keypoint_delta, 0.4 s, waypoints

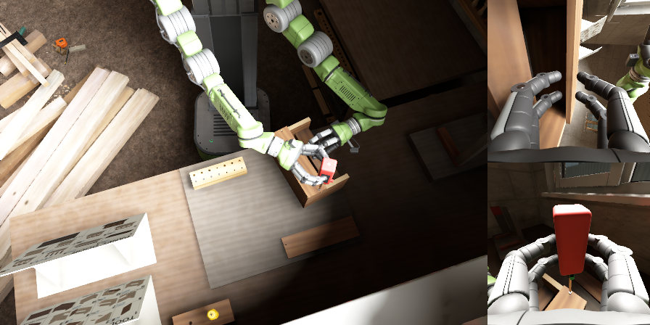R 223 1083 418, 89 12 -44, -44 -1 -90, 35, tips 19 -23 145, 18 28 147, -18 28 146, -18 -22 144. L 220 1244 558, -86 24 -45, -21 -97 -11, 23, tips 18 19 147, 18 -19 146, -18 -19 147, -18 19 146. Base. Camera 2208, -2 92 38, 100 2 0

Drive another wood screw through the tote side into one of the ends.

R502526501491508486504509512t500537479i500445465m500445466r500548470 L501502498500495499501504500t500500500i500499500m500499500r500500500 B500500500
